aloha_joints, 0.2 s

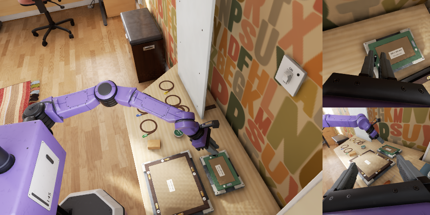R joints 148 99 36 117 137 48 -83, 501 -268 200, 51 84 -20, 86 -50 6, 94. L joints 98 15 71 52 81 53 5, 763 77 73, 57 -23 -79, -37 -93 0, 16. Torso joints 551. Camera 541 -393 931, 2 66 -75, 99 -13 -8
[1.714, 0.254, 1.236, 0.912, 1.418, 0.917, 0.086, 0.17, 2.575, 1.727, 0.627, 2.034, 2.385, 0.843, -1.444, 1.00, 0.551]

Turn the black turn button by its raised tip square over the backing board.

[1.683, 0.251, 1.236, 0.906, 1.416, 0.888, 0.099, 0.13, 2.574, 1.727, 0.627, 2.034, 2.385, 0.843, -1.445, 1.00, 0.551]
